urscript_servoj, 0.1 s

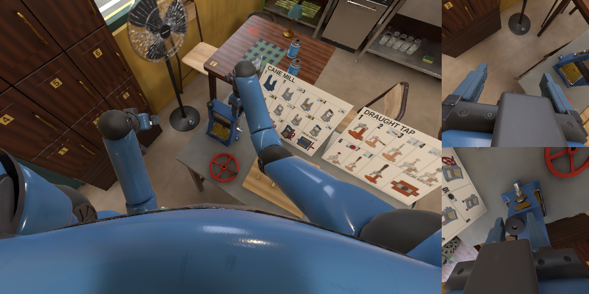R joints -19 34 72 0 -105 150, 600 -40 1013, 0 0 -100, -75 66 0, 40. L joints 15 -5 142 0 -102 0, 444 314 1125, 55 15 -82, 26 -97 0, 94. Torso joints 804. Base. Camera 90 4 1708, 43 3 -90, 7 -100 0
servoj([-0.3267, 0.5915, 1.2487, -0.0018, -1.8403, 2.6127]) # right
rq_move(147) # right
servoj([0.2615, -0.0895, 2.4713, -0.0015, -1.7729, 0.0008]) # left
rq_move(0) # left
set_torso([0.804])
set_base([0.000, 0.000, 0.0000])

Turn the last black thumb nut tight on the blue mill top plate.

servoj([-0.3265, 0.5931, 1.2462, -0.0018, -1.8386, 2.3944]) # right
set_base([0.000, 0.000, 0.0002])
